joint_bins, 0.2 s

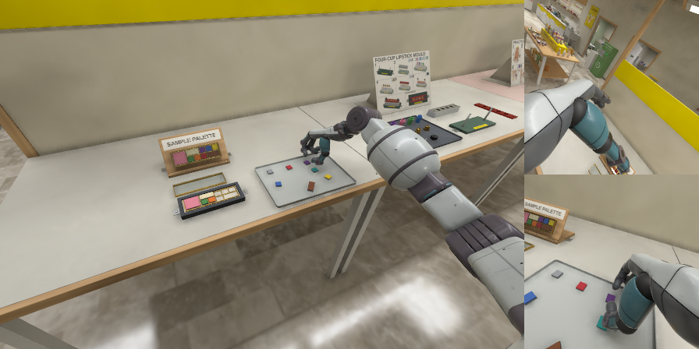R joints 58 49 -14 79 70 -67 1, 810 -487 27, -3 35 -94, 100 7 0, 16, tips 24 33 134, 26 84 136, 9 54 93. L joints 125 43 -56 135 48 -115 149, 621 100 580, 76 -48 -44, -53 -85 0, 119, tips 21 14 152, 30 -130 154, 6 -130 154. Torso joints 449. Head -23 40. Camera 210 -33 565, 70 -30 -65, -39 -92 0

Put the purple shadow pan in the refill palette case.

128 125 127 125 126 130 126 23 128 132 128 128 125 128 128 128 128 128 128 128 128 128 128 128 255 128 128 128 128 128 128 128 128 128 128 128 128
